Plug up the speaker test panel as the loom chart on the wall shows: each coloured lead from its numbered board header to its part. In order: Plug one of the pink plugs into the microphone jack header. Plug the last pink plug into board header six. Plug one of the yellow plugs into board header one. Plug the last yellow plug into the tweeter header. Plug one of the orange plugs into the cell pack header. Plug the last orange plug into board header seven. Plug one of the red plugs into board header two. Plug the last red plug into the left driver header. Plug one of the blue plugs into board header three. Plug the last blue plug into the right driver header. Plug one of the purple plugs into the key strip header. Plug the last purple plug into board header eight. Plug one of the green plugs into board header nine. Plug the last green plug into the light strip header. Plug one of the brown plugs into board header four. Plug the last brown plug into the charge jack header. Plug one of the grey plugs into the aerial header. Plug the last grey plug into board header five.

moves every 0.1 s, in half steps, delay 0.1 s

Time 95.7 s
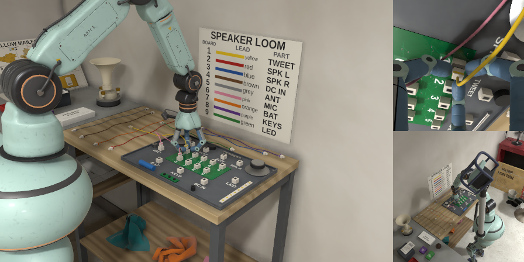C522 R493641553502600499585499552019t500483633i516509633m485509633e455505526

R498496501499530496500
R498496501496528495500
R498496501496526495500
R500496500497520497500
hold
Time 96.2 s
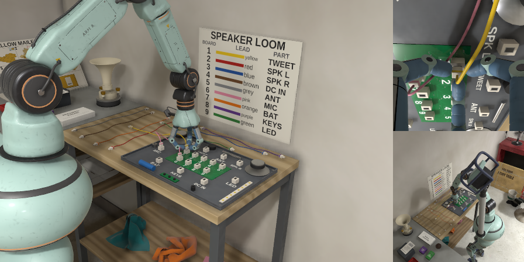C522 R493640553505600495595497530019t500483633i515509633m485509633e453504527

R500500500
hold
Rt500503500i497498500m503498500
Rt500505500i495497500m504497500
Rm505497500
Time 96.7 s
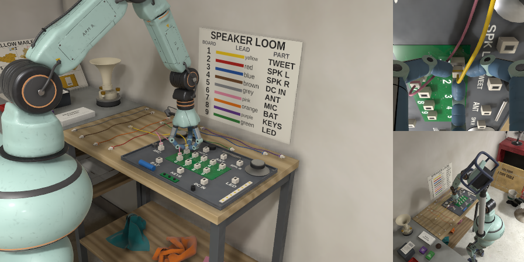C522 R493640553505600495596497529014t500485633i513508633m487508633e453504527

Rt500500499i499500500m502499500
Rt500504497i494496495m505497496
Rt500508494i488493490m510494491
Rt500513491i483490485m515491486
R500500500t500512492i486490488m510494491
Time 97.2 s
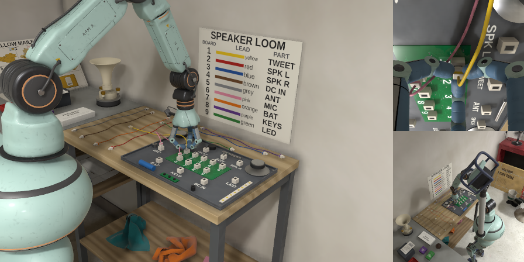C522 R493640553505600495596497529007t500486632i511508632m494503629e453504527

Rm509495493
Rt500512491i484490486
hold
hold
R503502497505500506500
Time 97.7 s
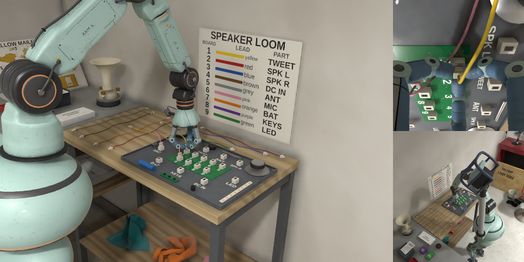C522 R493639554505600495596497529007t500486632i512507632m494504628e453504527

R505502496512500514500
R503502495516500515500
R503504495516500515500
R505506496512500514500
R503506497507500508500t500512491i485489486
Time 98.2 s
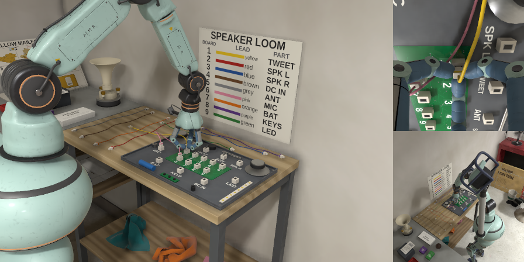C522 R493640553492599507595505529007t500486632i512507632m494504628e458505523

R502508499
R502510499501500502500
R502512499
R503512497t500514491i482489486m510494492
R503512497
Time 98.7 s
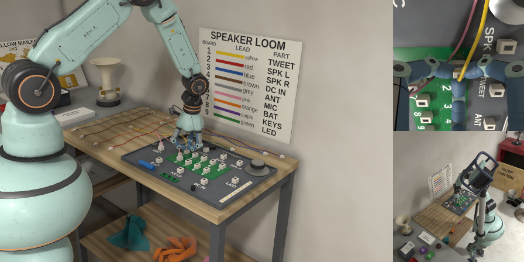C522 R493641554491599509595506530006t500486632i512507632m495503627e459506523

R503512497
hold
hold
hold
R502504499t500511492i485490487m507495496
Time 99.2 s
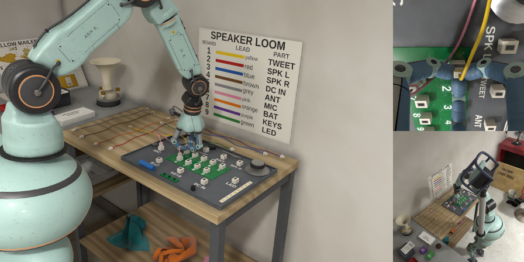C522 R493641553491599509595506530003t500488631i510508632m497503625e459507523

R504502499t500506496i491493493m501499501
Rt500499499i501498498m493503505
R502502499t500495501i505501500m489506506
Rt500495502i506501501m488507506
R500500500t500496502i506501501m493504503
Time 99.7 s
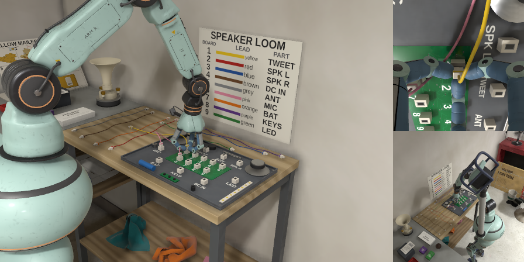C522 R493641553491599509595506530015t500483632i513508632m487507631e459507523

R500496500489498494500i503501501
R498494501480498486500t500499500i501500500
R497494505477500483500t500501499i499500500
R498494504477500483500
R498494501477500483500t500501500
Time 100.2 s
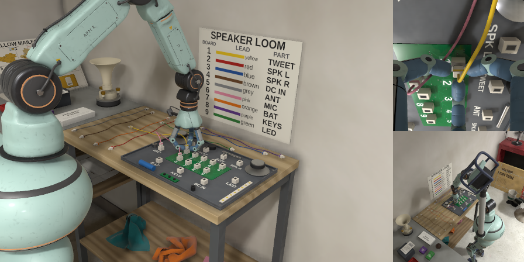C522 R493640553502600493595500530020t500482632i516509632m485509632e454505528

R498494501480500483500
R500498503488500489500
R500500503
hold
hold
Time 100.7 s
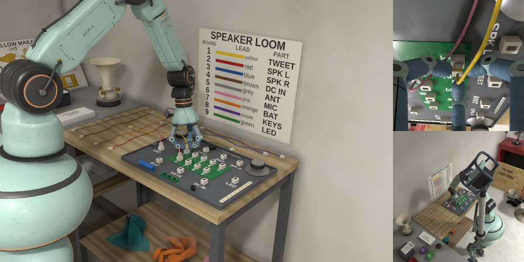C522 R493639553510598483595495530019t500483633i515509632m485509632e452506531

Rt500505500i496498500m504498500
hold
Rt500505500i496498500m504498500
Rt500499500i501500500m504498500
Rt500502498i497497498m502498499
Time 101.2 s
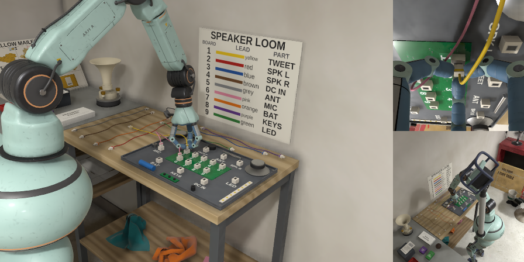C522 R493639553510598483595495530012t500486634i513508633m489507632e452506531

Rt500507495i491494493m507496494
Rt500511492i486491489m511493490
R500500500t500512492i486491489m511494491
Rt500513492i486489489m507496495
hold
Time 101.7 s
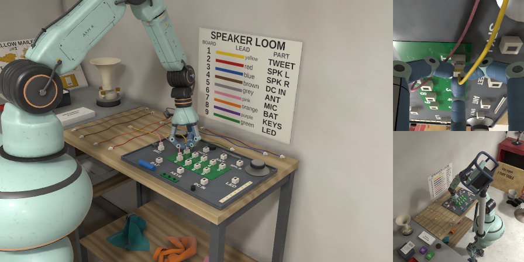C522 R493639553510598483595495530005t500486633i510509632m497502626e452506531

Rt500513491m504498498
Ri488487489
hold
R502502496507498505500
R503502495516498512500i489486488
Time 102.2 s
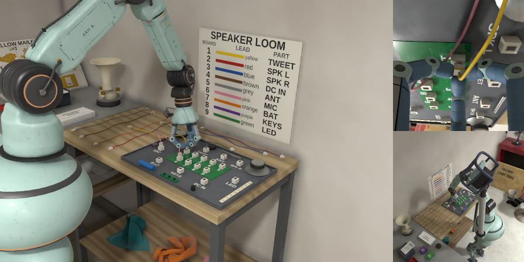C522 R493639553509599485595496531005t500486633i509509632m497502627e452505530

R505502493524498519500
R503502492528498520500
R503500492528498520500
R505500493528496520500t500513490i490485488m504498498
R506500495522496516500
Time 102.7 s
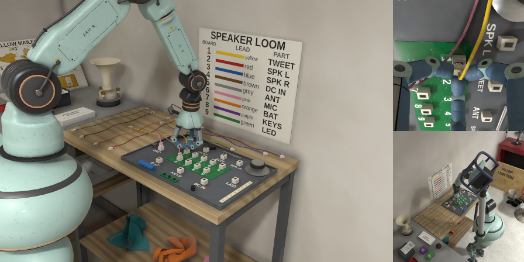C522 R493639553491599509594506533005t500486633i510509632m497502627e458505521

R503500497512500508500
R500500500i490484488
R500500500501500502500
R500500500i491483488m503499499
hold
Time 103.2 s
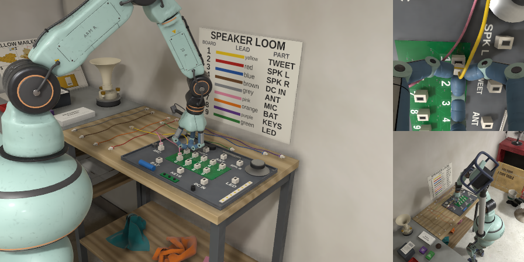C522 R494639552487598515594507534004t500486633i510509632m497502627e460505520

R498500501500496500500
R498500501500488500500t500512490m502500499
R498502501501486502500
Rt500512491i492483489m501500500
R501502502500498500500
